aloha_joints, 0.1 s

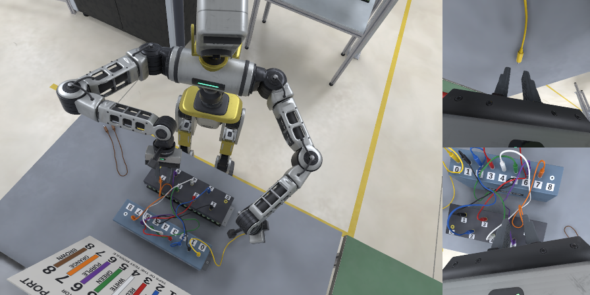R joints 101 34 -94 122 -108 85 81, 431 -86 224, 45 1 -89, 13 -99 5, 25. L joints 75 37 -90 74 -114 99 -36, 503 309 67, -11 41 -90, -97 -26 0, 23. Torso joints 474. Base. Camera 717 92 1102, -46 0 -89, -19 98 9
[1.316, 0.640, -1.563, 1.300, -1.992, 1.734, -0.631, 0.21, 1.755, 0.601, -1.645, 2.130, -1.893, 1.491, 1.412, 0.23, 0.474, 0.000, 0.000, 0.000]

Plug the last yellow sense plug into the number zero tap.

[1.303, 0.633, -1.567, 1.288, -1.998, 1.719, -0.630, 0.21, 1.750, 0.776, -1.597, 2.171, -1.641, 1.537, 1.267, 0.23, 0.474, 0.000, 0.000, 0.000]
